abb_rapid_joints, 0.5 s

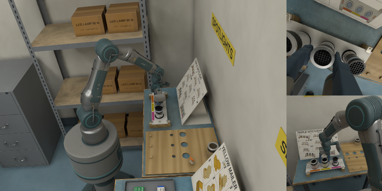R joints -26 21 114 0 45 -155, 460 204 93, -1 -1 -100, 1 -100 1, 59. Torso joints 101. Base. Camera 389 -1159 1183, -2 80 -60, 99 -5 -10
MoveAbsJ [-25.6,21.4,114.2,-0.3,44.7,-154.9], vmax, fine, tool0;
g_MoveTo 59.4;
Set_torso [101.4];
Set_base [0.0,0.0,0.0];

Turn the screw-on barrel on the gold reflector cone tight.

MoveAbsJ [-27.8,19.7,117.1,0.0,43.6,-101.2], vmax, fine, tool0;
g_MoveTo 53.6;
